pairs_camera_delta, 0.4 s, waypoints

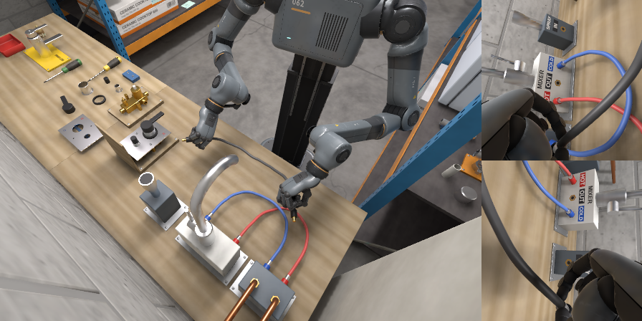R -166 -74 911, -66 35 66, 2 89 -45, 1, tips 16 32 108, 25 54 110, 6 45 64, -13 42 57. L 158 146 777, 6 89 45, 99 -11 10, 2, tips 17 -31 108, 24 -53 110, 6 -45 63, -14 -43 57. Base. Camera 1721, 1 -53 -85

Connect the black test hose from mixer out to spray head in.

R: position x=-12 y=+51 z=-26 rotation rx=+4.7 ry=-8.3 rz=-13.7 grip=-1 thumb thumb_x=+4 thumb_y=+16 thumb_z=-8 index index_x=-1 index_y=-15 index_z=-11 middle middle_x=+0 middle_y=+0 middle_z=+0 ring ring_x=+0 ring_y=-1 ring_z=+0 | L: position x=-77 y=+7 z=+0 rotation rx=+0.4 ry=+7.2 rz=+13.6 grip=-2 thumb thumb_x=+2 thumb_y=-17 thumb_z=-8 index index_x=-1 index_y=+15 index_z=-10 middle middle_x=+0 middle_y=+0 middle_z=+0 ring ring_x=+0 ring_y=+0 ring_z=+0 | base forward=+0 left=+0 turn_left=+0.0
